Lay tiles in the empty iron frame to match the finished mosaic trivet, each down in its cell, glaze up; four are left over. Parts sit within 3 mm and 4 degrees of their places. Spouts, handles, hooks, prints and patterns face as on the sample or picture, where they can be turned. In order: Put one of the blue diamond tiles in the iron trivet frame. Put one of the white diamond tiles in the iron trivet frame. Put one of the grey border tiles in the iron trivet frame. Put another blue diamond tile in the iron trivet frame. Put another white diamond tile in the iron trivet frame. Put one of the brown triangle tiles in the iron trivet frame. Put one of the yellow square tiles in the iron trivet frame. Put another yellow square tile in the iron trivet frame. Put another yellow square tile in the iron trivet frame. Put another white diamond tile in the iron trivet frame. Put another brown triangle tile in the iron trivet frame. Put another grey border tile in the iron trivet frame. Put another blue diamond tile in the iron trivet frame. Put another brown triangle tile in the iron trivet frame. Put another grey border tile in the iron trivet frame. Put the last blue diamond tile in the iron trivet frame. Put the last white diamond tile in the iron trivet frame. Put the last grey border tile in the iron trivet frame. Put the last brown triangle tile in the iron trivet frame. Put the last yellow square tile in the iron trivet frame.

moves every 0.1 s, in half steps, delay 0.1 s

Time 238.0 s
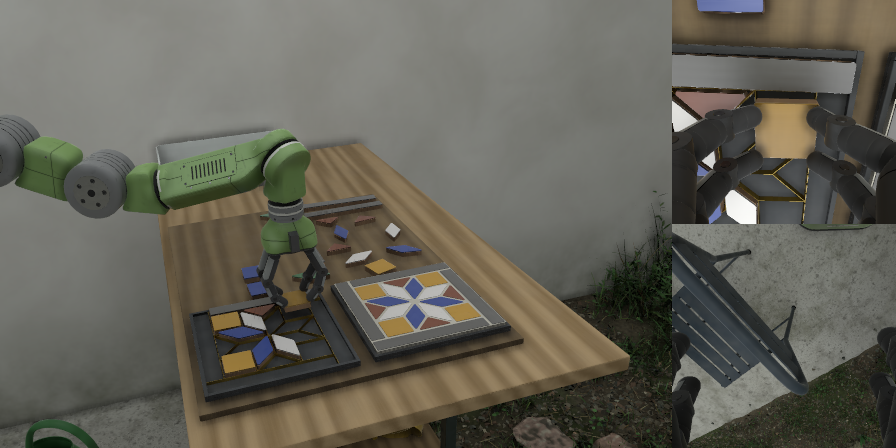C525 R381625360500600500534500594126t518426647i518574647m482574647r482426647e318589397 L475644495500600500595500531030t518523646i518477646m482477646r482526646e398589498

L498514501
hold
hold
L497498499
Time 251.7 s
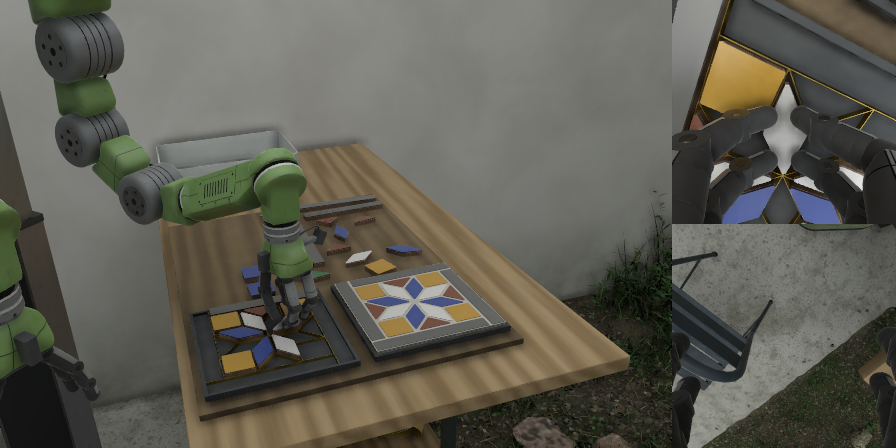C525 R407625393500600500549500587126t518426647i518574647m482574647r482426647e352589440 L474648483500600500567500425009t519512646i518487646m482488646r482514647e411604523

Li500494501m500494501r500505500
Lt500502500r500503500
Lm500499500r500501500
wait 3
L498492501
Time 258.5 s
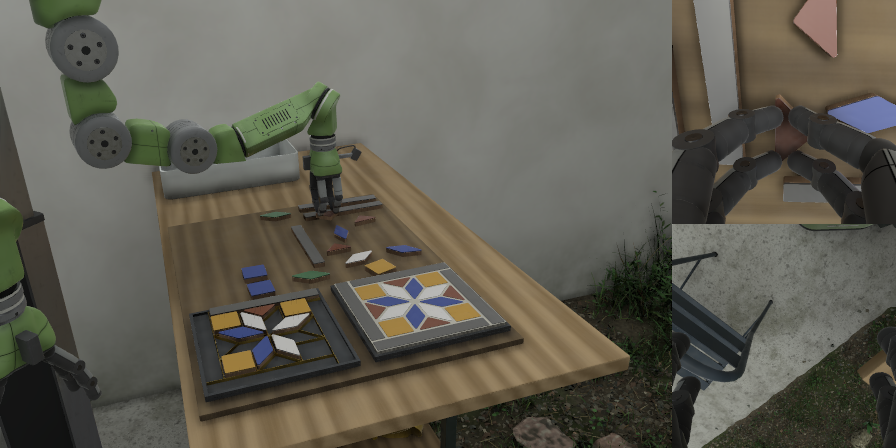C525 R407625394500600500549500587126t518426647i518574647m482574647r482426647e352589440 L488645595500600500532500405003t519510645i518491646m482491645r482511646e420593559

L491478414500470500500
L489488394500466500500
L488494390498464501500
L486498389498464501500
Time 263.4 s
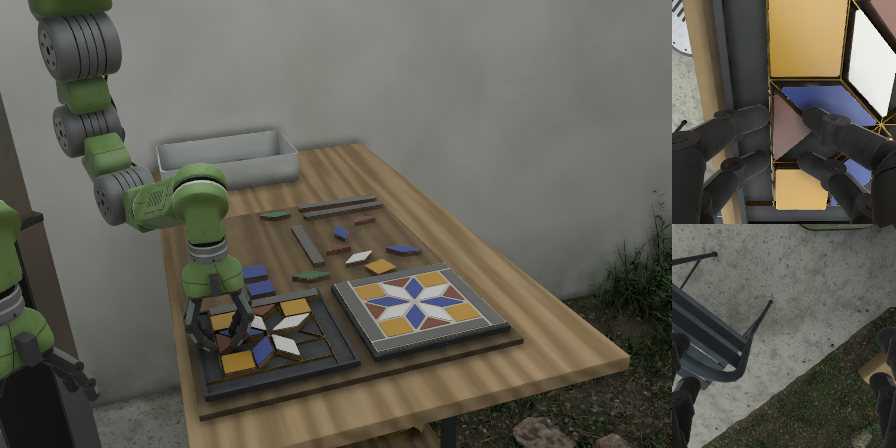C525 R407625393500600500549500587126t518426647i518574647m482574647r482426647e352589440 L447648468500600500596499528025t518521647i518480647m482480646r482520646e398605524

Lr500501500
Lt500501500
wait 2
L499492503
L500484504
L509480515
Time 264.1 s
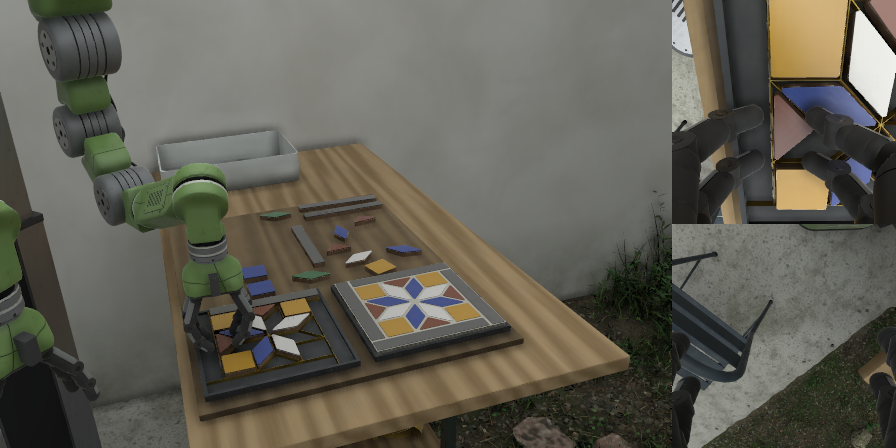C525 R407625393500600500549500587126t518426647i518574647m482574647r482426647e352589440 L447647469500600500596499528029t519522647i518478647m482478647r482522646e398605524

L520478532
L536482558
L547488577
L550494589500498500500
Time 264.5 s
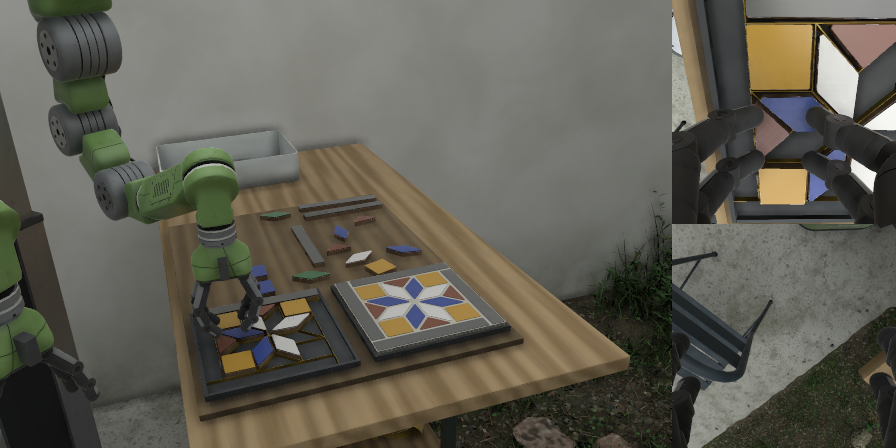C525 R407625393500600500549500587126t518426647i518574647m482574647r482426647e352589440 L452643475500600500596500528029t519522647i518478647m482478647r482522646e398603526

L550496592
L546498594
L542500594
L538500596
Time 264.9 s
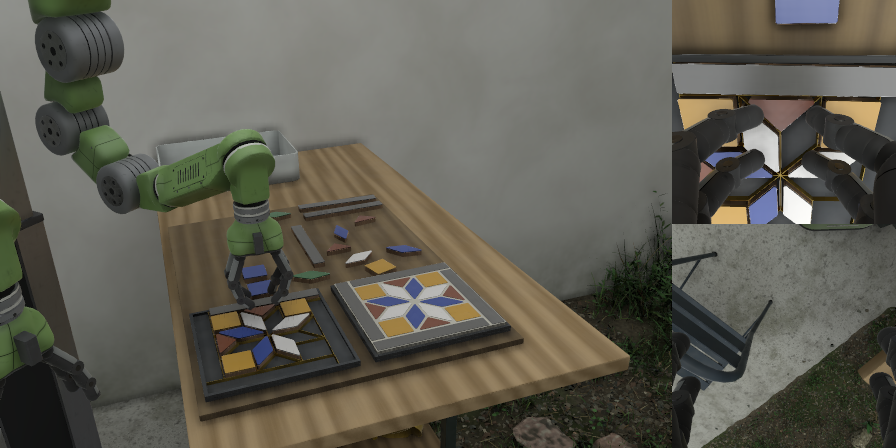C525 R407625393500600500549500587126t518426647i518574647m482574647r482426647e352589440 L462642494500600499596500529029t519522647i518478647m482478647r482522646e398601531

L535500598
L530498599502498499500
L528498598
L524498600
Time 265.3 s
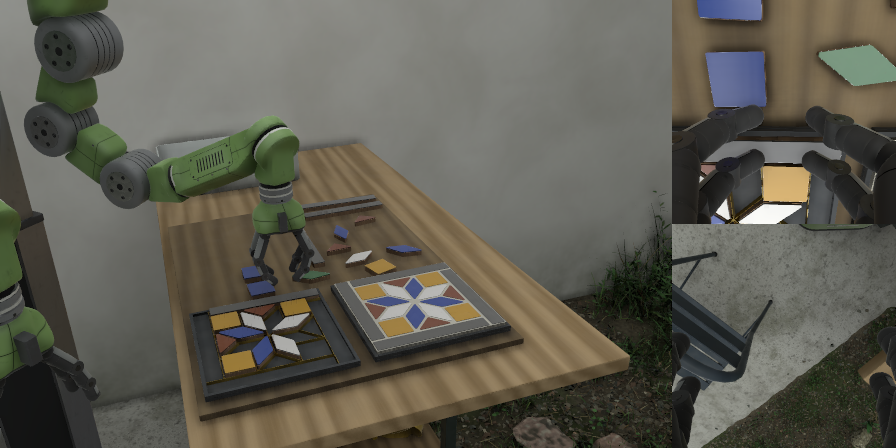C525 R407625393500600500549500587126t518426647i518574647m482574647r482426647e352589440 L470642515500600499596500529029t519522647i518478647m482478647r482522646e399600535

L521500602
L518500602
L514500602
L509502602502498499500
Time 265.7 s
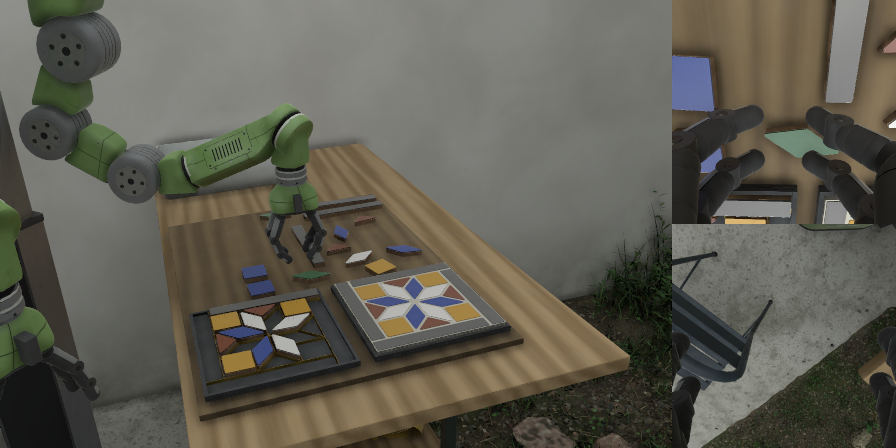C525 R407625393500600500549500587126t518426647i518574647m482574647r482426647e352589440 L475643536500600499596500530029t519522647i518478647m482478647r482522646e401599539

L506506602
L504512594
L501514582
L497514560
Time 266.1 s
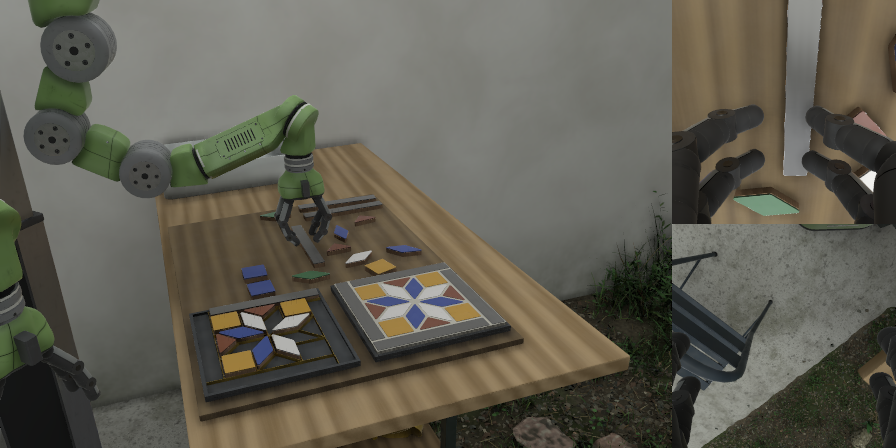C525 R407625394500600500549500587126t518426647i518574647m482574647r482426647e352589440 L477644558500600499595500530029t519522647i518478647m482478647r482522646e403599544

L496508540
L497504518
hold
L497498499
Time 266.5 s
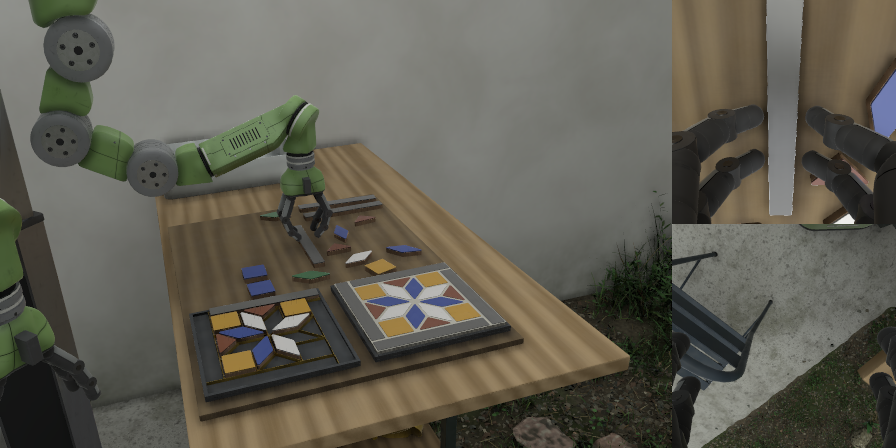C525 R407625394500600500549500587126t518426647i518574647m482574647r482426647e352589440 L477646567500600499595500530029t519522647i518478647m482478647r482522646e404599546

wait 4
L497498499
hold
hold
L497510499500498500500
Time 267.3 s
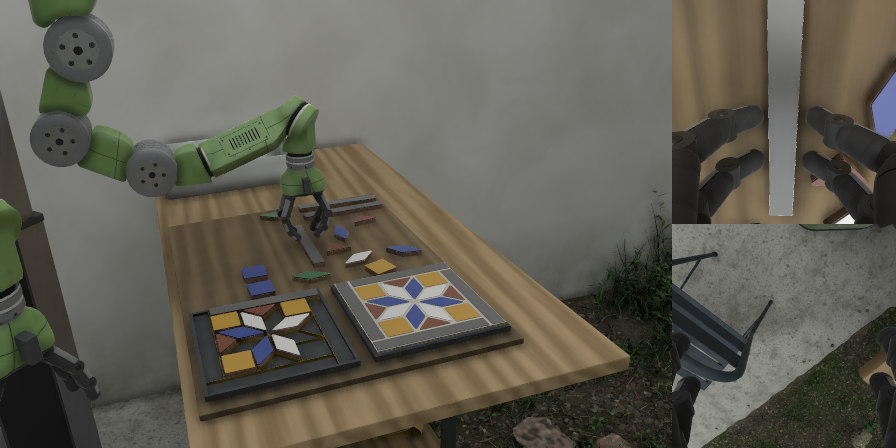C525 R407625394500600500549500587126t518426647i518574647m482574647r482426647e352589440 L477646567500600500595500530029t519522647i518478647m482478647r482522646e404599546

L496522498
L497524499
L497518499
L497508499
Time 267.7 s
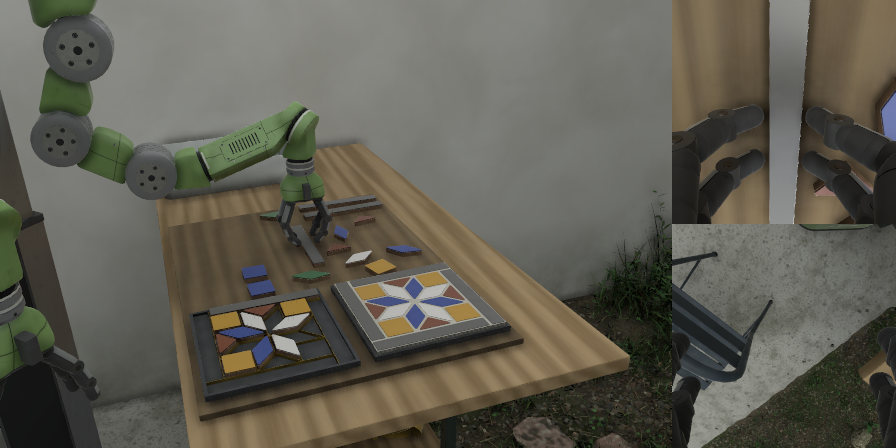C525 R407625394500600500549500587126t518426647i518574647m482574647r482426647e352589440 L476650567500600500595500531029t519522647i518478647m482478647r482522646e404601546

L497502499
hold
hold
Lt500495500i500505500m500505500r500495500
hold
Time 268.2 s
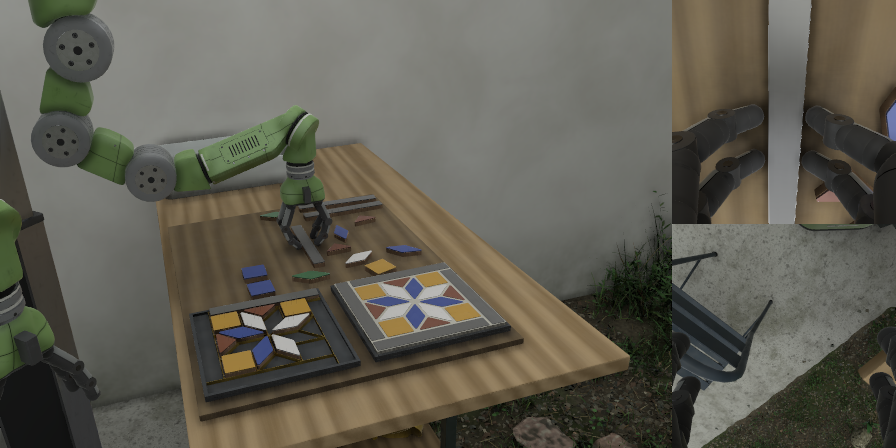C525 R407625394500600500549500587126t518426647i518574647m482574647r482426647e352589440 L476651567500600500595500531028t519522647i518478647m482478647r482522646e403601545

Lt500495500i500505500m500506500r500495500
Lt500499500i500505500m500502500r500495500
Lt500496498i500505498m500505498r500495498
Lt500492497i500511496m500512496r500489496
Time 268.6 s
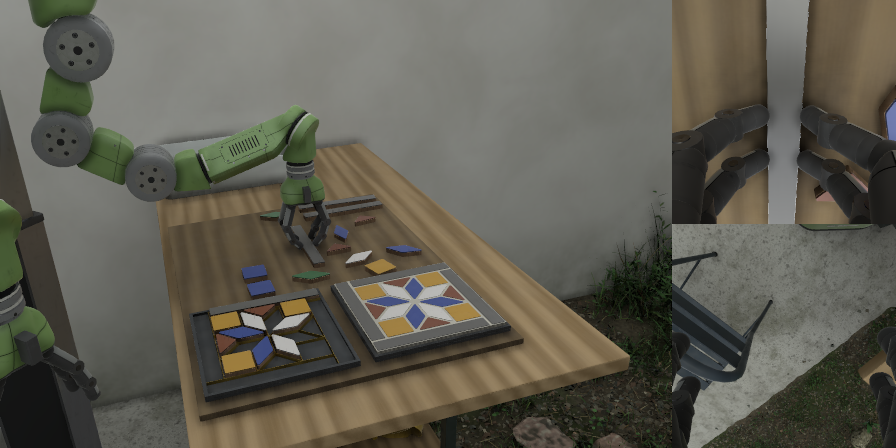C525 R407625394500600500549500587126t518426647i518574647m482574647r482426647e352589440 L476651567500600500595500531021t519519647i518482647m482482647r482518647e404601545

Li500511495m500512495
Lt500494498i500508497m500509497r500493497
Lm500508497
Li500505498m500506498r500494498
Lt500497499i500506498m500507498r500493498
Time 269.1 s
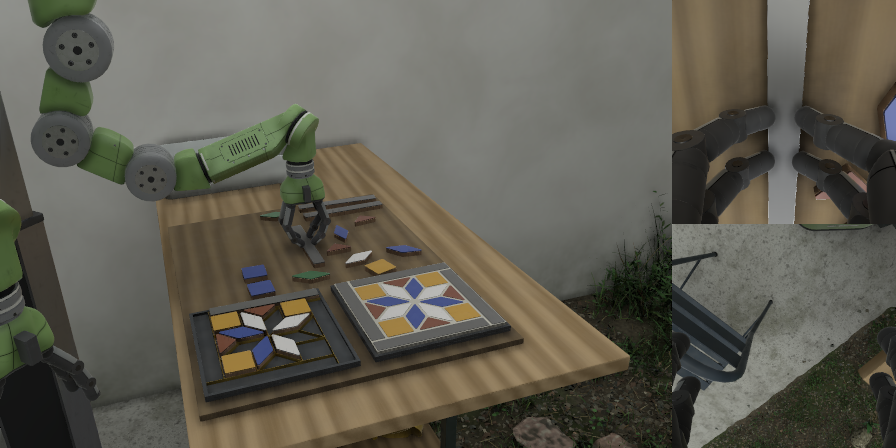C525 R407625394500600500549500587126t518426647i518574647m482574647r482426647e352589440 L476651567500600500595500531011t519513645i518486645m482486645r482514645e404601545

Lt500497500i500507498m500508498r500492498
Lt500497499i500509497m500509497r500491497
L498502501t500496498i500510496m500510496r500489496
L498492501t500495497i500511495m500512495r500488495
L498472501t500494498i500513495m500513495r500487495
L499456491t500493497m500514494r500486494
